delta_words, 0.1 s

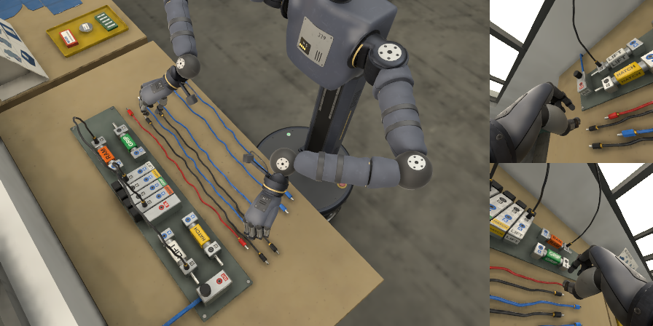R -291 1022 837, -24 97 10, -90 -19 -40, 7, tips 15 31 124, 16 63 125, 6 43 74, -10 40 66, -21 39 59. L 47 1022 413, 4 97 -25, 60 18 78, 8, tips 15 -30 125, 16 -63 126, 7 -43 74, -10 -40 66, -22 -39 60. Base. Camera 1155, 1 85 53, 100 -2 0

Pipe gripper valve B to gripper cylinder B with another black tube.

R left 10 down 13 away 14 tipaway 8 ccw 4 tipleft 3 open 1t500500500i500500500m500500500r500500500l500500500 L right 6 down 13 near 5 tipnear 4 cw 4 tipright 7 open 1t500500500i500500500m500500500r500499499l500500500 B500500500
